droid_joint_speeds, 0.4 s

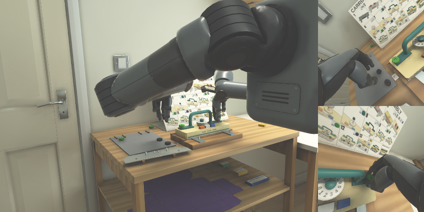R joints 33 40 -39 98 16 -89 77, 636 -239 76, -1 -1 -100, 82 -57 0, 17, tips 16 31 123, 25 64 124, 6 64 123, -14 43 57. L joints 54 42 -59 102 35 -73 61, 635 54 120, 1 0 -100, -99 14 -1, 31, tips 17 -23 123, 26 -71 125, 6 -71 125, -13 -40 66. Torso joints 678. Base. Camera -252 546 356, 87 -46 -18, -47 -88 -4

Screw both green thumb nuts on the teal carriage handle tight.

[0.00, 0.00, 0.00, 0.00, 0.00, 0.00, 0.00, 0.77, -0.012, -0.054, 0.017, 0.003, 0.030, 0.007, 0.000, 0.027, 0.008, 0.000, 0.000, 0.000, 0.00, 0.00, 0.00, 0.00, 0.00, 0.00, 0.00, 0.67, 0.000, 0.000, 0.000, 0.000, 0.000, 0.000, 0.000, 0.000, 0.000, 0.000, 0.000, 0.000, 0.000, 0.000, 0.000, 0.000]
